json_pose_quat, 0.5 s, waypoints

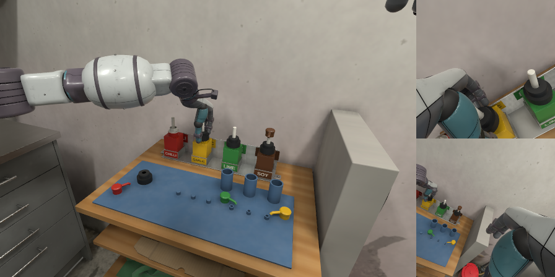R 520 -330 509, 0 0 -100, 100 0 0, 119, tips 21 -14 152, 30 130 154, 6 130 155. L 921 84 119, 0 -1 -100, -99 -14 0, 57, tips 21 -19 153, 30 -96 155, 6 -96 155. Camera 255 -270 472, 80 40 -44, 46 -89 2
{"right": {"position": [0.520, -0.330, 0.509], "rotation": [0.001, -0.707, -0.707, -0.001], "gripper": 0.119, "thumb": [0.021, -0.014, 0.152], "index": [0.030, 0.130, 0.154], "middle": [0.006, 0.130, 0.155]}, "left": {"position": [0.921, 0.084, 0.119], "rotation": [0.004, 0.754, -0.657, 0.001], "gripper": 0.057, "thumb": [0.021, -0.019, 0.153], "index": [0.030, -0.096, 0.155], "middle": [0.006, -0.096, 0.155]}}

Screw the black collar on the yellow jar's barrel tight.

{"left": {"position": [0.923, 0.086, 0.119], "rotation": [-0.002, 0.969, -0.246, 0.000], "index": [0.030, -0.097, 0.155], "middle": [0.006, -0.097, 0.155]}}
